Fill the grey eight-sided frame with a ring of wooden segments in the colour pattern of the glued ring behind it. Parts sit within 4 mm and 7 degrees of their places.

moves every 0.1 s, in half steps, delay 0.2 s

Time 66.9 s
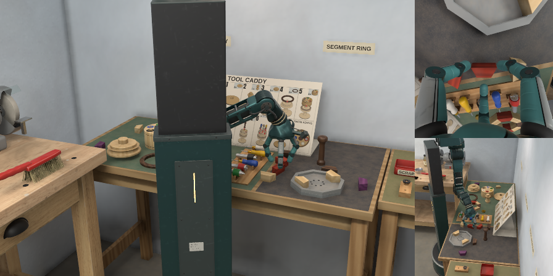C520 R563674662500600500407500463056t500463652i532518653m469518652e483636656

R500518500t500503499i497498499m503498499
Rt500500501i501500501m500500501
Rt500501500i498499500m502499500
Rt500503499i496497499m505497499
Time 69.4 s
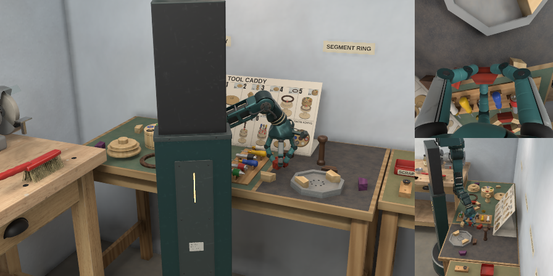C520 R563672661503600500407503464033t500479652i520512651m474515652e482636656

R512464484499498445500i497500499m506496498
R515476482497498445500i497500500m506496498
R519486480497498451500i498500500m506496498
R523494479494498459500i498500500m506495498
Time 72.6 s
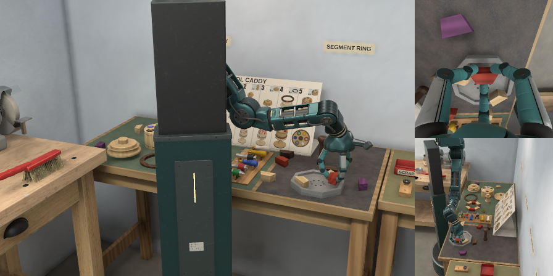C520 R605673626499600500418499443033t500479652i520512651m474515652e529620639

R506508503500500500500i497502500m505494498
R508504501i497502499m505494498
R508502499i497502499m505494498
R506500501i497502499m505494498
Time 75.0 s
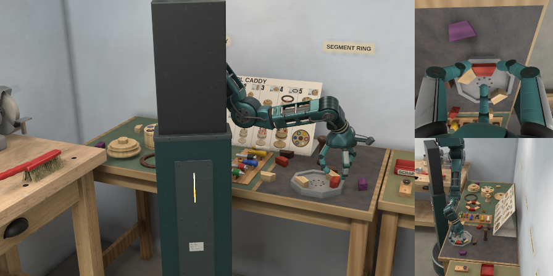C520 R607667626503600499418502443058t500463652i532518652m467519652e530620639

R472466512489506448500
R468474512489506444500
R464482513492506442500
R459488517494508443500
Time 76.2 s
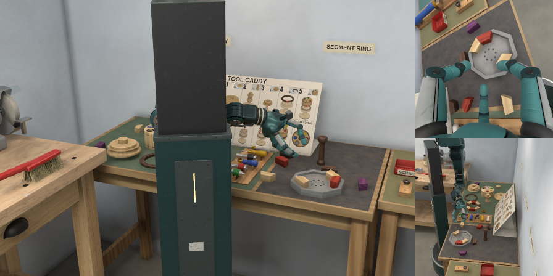C520 R572654640566575489426561470058t500463652i532519652m468519653e460632666

R468514516513508534500
R476518511510506542500
R479520509510506546500
R481522507510506548500
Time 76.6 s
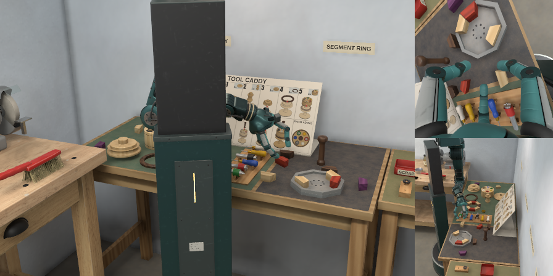C520 R557657646548587494413547484058t500463652i532519652m468519653e452629666

R483526508508506547500
R485528506506506543500
R489528505505504535500
R495530503505502525500
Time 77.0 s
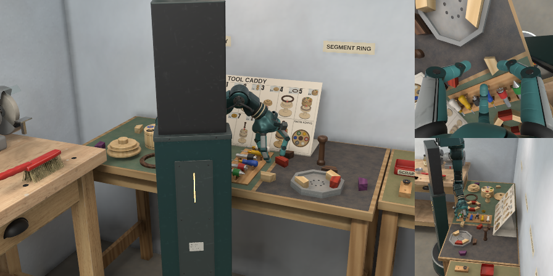C520 R553662648519598498402519490058t500463652i532519652m468519653e465634660

R498524502502500514500
R498510502
hold
hold
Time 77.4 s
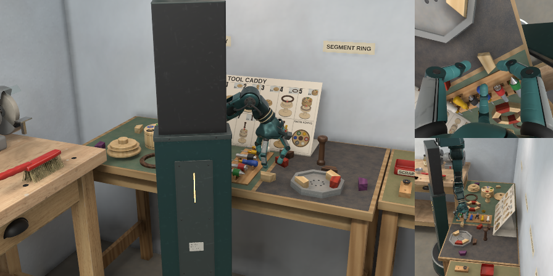C520 R551668649500600500400500492058t500463652i532519652m468519653e473635658

hold
R498512500500502498500
R498522500500504498500
R498528500500504500500
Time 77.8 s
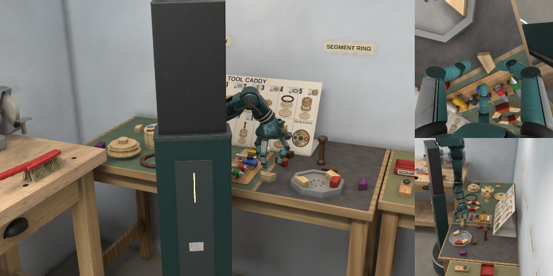C520 R551668649500600500400500492058t500463652i532519652m468519653e473635658

R498532500500504500500t500502500i498499500m502499500
R498534500t500503499i497498499m504498499
R500530500t500504499i495497499m506497499
R500522500t500502500i498499500m502499500
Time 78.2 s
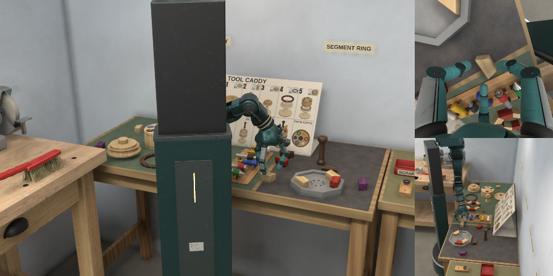C520 R550675649500600500400500495056t500464652i531518652m469518652e470635659

R500516500t500502500i498499500m502499500
R500510500t500500501i500500501m500500501
Rt500501500i498499500m503498500
Rt500504499i495497499m506497498
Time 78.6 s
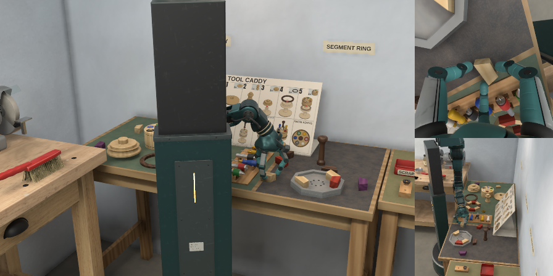C520 R550679649500600500400500495049t500467652i528516652m472516652e469634659

Rt500502500i499499500m502499500
Rt500504501i497498501m503498501
Rt500503501
Rt500505500i497498500m504498500
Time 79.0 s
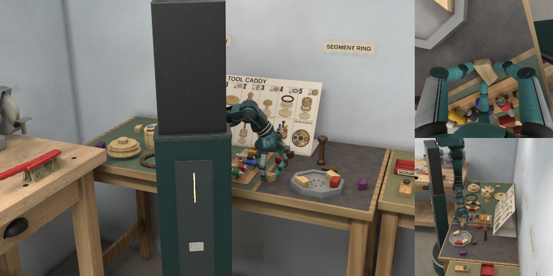C520 R550680649500600500400500495042t500470652i526515651m476514651e469634659

Rt500506500i501500500m505497500
Rt500506500m501500500
Rt500506500
Rt500502499i497498499m503498499
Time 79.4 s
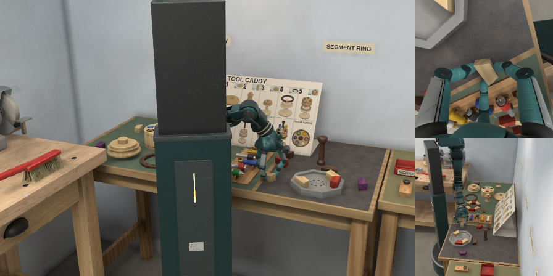C520 R550680649500600500400500495038t500474653i526515653m478513653e469634659

Rt500503498i491495497m508496497
hold
Rm505497499
Ri494497498m502499499
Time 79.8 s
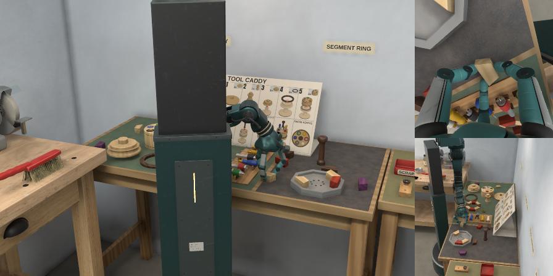C520 R550680649500600500400500495033t500478652i526515653m481511652e469634659

hold
Rm503499499
Rm503499499
R500496502
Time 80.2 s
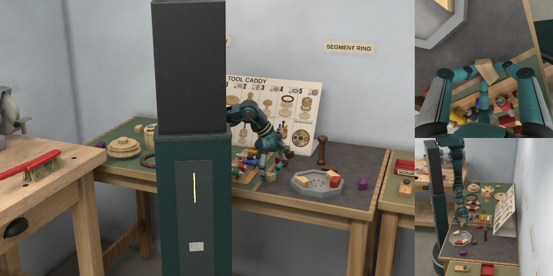C520 R550680649500600500400500495032t500479652i526515653m481511652e469634659

R500474502m503500499
R500450500499500496500m503500499
R504432499497496479500i494496498m503500499
R508426501495490465500t500501500m503500499
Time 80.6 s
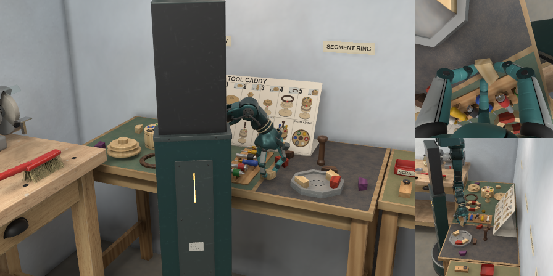C520 R550676649501600500400501495032t500479652i526515653m481511652e469634659

R512440502492488455500i494496498m503500499
R516462500490486452500i494496498m503500499
R520480501488482456500t500502499i493495498m504500499
R528490500487480462500t500503499i492495498m505500499
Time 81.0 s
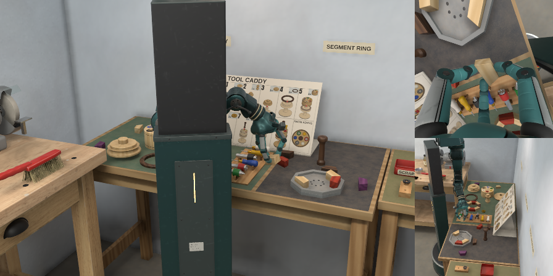C520 R553662649528596497405527488033t500478652i526515653m481511652e461633661

R549496499483472475500m504500499
R567500497477462489500m504500499
R581500497475452494500t500501499i494496497m503501499
R585500498474450500500i494496497m503501499
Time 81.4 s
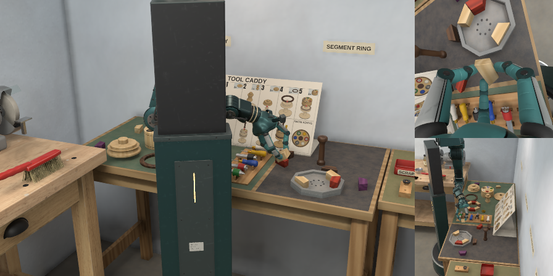C520 R562659649550586494418546466032t500479652i526515653m481511652e455630664

R575504498478456515500i494495497m503501499
R561508498484464530500t500501500i494495498m503501499
R545512498492474543500t500502500i494495498m504501499
R534516499499482552500i493495498m504500499
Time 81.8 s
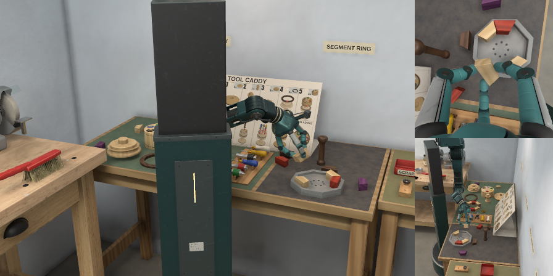C520 R579660649547588496433532433033t500478652i526515652m481511652e477635658

R525518497501488551500i493494497m505500499
R518518498502490543500i493494497m505501499
R510518499502494531500i493494497m504501499
R504514501502498518500i493494498m504501499
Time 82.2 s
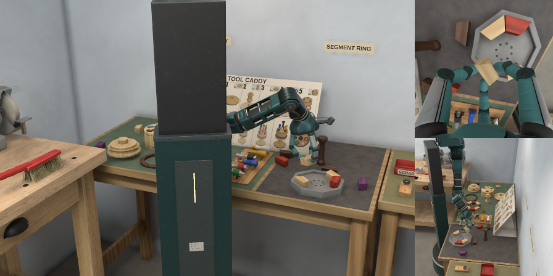C520 R585665648513599498435507424032t500478652i526515652m481511652e504633651

R500508502501498508500i494495498m503501499
Ri494495498m503501499
R500500500500500500500i494495498m503501499
Ri494495498m503501499
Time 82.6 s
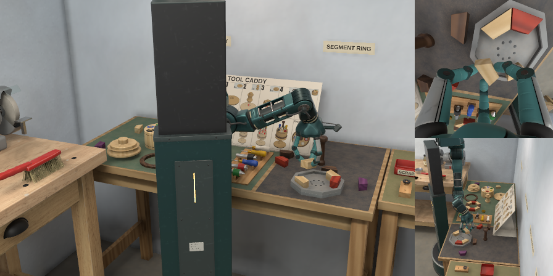C520 R586667648500600499437500422032t500478652i526515653m481511652e513630649

Ri494495498m503501499
R500508498i494495498m503501499
R500516498498500502500i494495498m503501499
R500522500i494495498m503501500
R502522500i494495498m503501500
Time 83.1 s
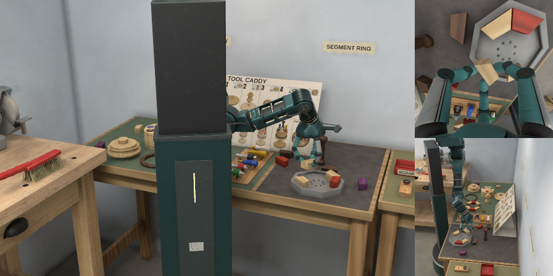C520 R586668648500600499437500423032t500478652i526515653m481511652e513630649

R500524500i494495498m503501499
R500522500i494495498m503501499
R498520502i494495498m503501499
R498514502i494495498m503501499
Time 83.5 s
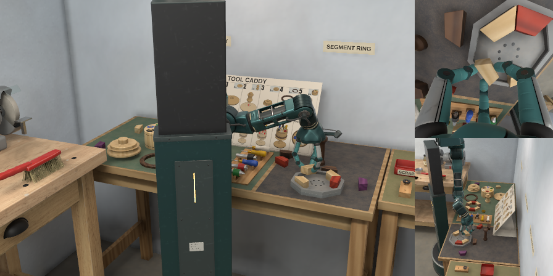C520 R586673648499600499437498423032t500479652i526515653m481511652e513630650

R497510504i494495498m503501499
R499508504i494495498m503501499
R499504504i494495498m503501500
R499502504i494495498m503501500
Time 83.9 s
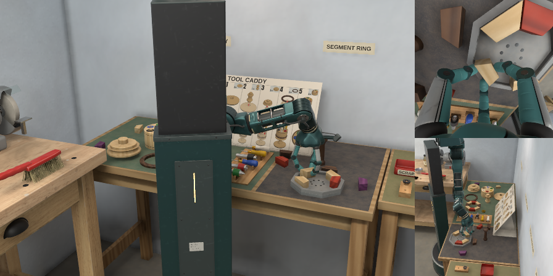C520 R586676649499600499437499423032t500479652i526515653m481511652e512631650

Ri494495498m503501499
Ri494495498m503501499
Ri494495498m503501499
Ri494495498m503501499
Rt500501500i496496499m502501500
Ri498499500m501500500
Rt500499500i501500500m499500500
Rt500498500i501501500m499501500
Rt500497500i501501500m498501500
Rt500497500i502501500m497502500
Rt500491500i504503499m494504500
